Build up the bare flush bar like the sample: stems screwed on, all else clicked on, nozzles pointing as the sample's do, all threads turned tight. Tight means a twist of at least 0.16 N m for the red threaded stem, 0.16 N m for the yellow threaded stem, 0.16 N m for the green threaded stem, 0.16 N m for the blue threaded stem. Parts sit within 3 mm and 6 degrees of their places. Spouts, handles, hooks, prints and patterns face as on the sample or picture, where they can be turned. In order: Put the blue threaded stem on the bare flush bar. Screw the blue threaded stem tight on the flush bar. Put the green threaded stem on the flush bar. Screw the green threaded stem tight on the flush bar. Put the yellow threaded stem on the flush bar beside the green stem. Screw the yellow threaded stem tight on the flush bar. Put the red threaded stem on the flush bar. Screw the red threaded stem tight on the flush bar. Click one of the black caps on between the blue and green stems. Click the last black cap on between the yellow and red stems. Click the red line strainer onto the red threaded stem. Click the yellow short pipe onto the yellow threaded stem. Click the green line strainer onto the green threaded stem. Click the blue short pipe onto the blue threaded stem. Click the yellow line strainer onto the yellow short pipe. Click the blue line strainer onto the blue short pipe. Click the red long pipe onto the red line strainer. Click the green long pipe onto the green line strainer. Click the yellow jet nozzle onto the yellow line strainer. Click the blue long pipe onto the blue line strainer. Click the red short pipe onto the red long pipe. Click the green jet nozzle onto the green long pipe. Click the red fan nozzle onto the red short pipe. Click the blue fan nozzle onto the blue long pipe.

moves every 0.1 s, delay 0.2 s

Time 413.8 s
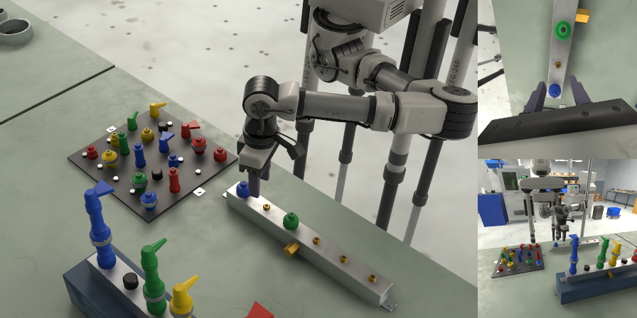C543 R517720469500600500460500408046e606670468

R460504537500496501500
R460505537500496501500
R461505537500496501500
R461505538500496500500
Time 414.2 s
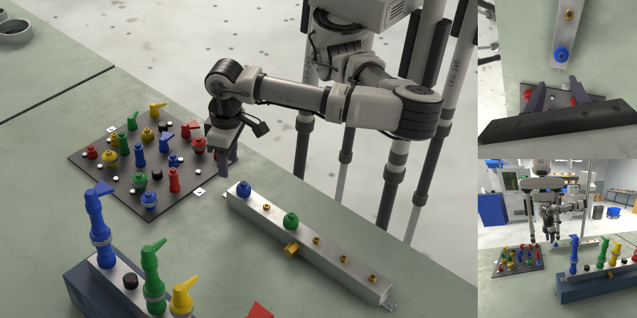C543 R497721487500600499467500405046e586665462

R460505538500495500500
R460505538500495501500
R460505537501496501500
R461505537500496501500
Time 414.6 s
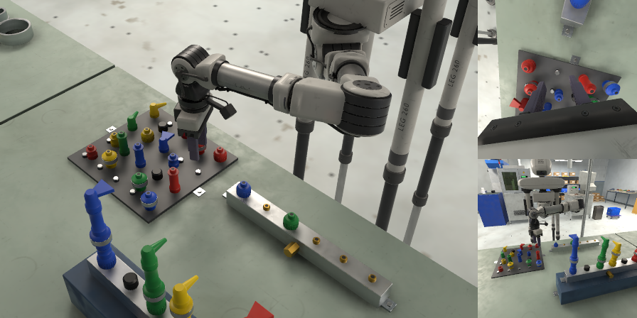C543 R480724503501600499474500403046e562661460

R461506537500496501500
R461507538500496501500
R462507537500496500500e449506519
R464508534500496501500
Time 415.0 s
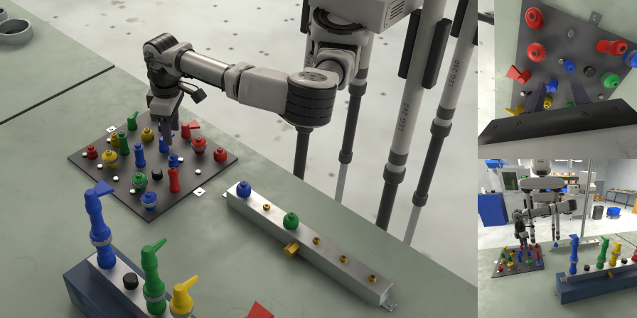C543 R463726519500600500480500402046e538660465

R472509527500497501500
R481509518500498501500
R490505509
hold
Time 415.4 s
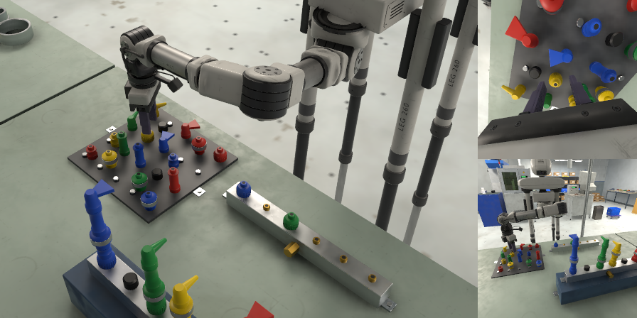C543 R449730533500600500485500401046e518662473

R500500500
hold
R500502500
R500507500
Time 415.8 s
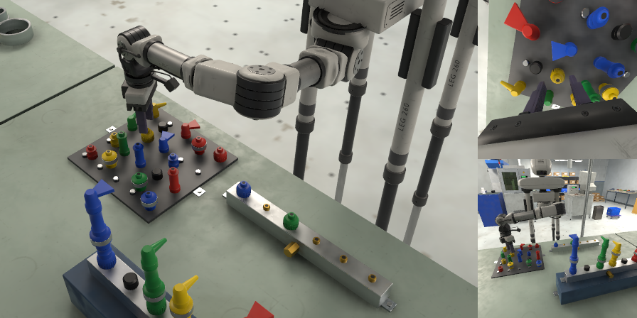C543 R448731534500600500486500401046e515663475

R500514500
R500518500
R500518500
R500515500
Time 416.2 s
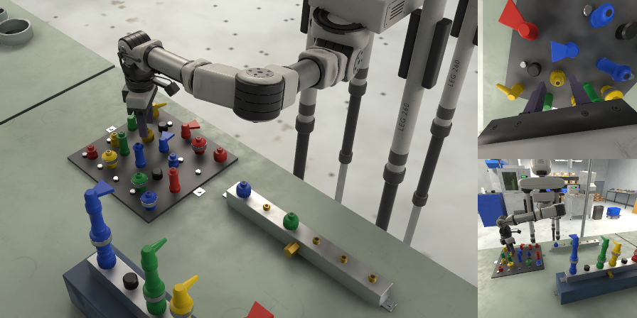C543 R448734534500600500486500401046e515664475

R500510500
hold
R500501500
R500500500500500500460
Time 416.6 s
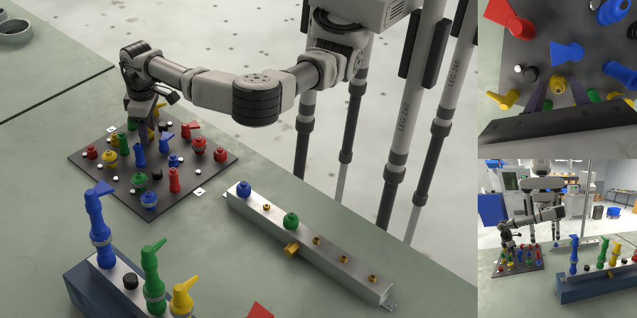C543 R448740534500600500486500401046e514667474

R500500500500500500460
R500500500500500500460
R500500500500500500460
hold
hold
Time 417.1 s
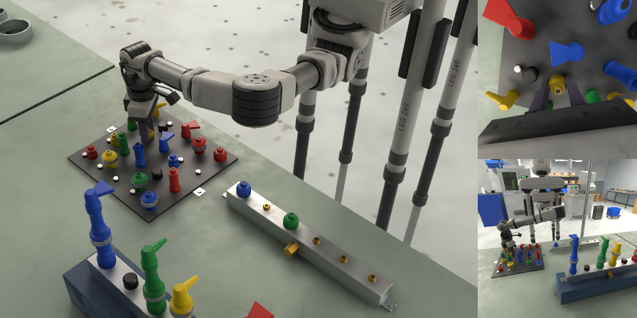C543 R448740534500600500486500401031e514668474

R500498500
R500490499500499500500
R501479498500497500500
R506469495500492500500
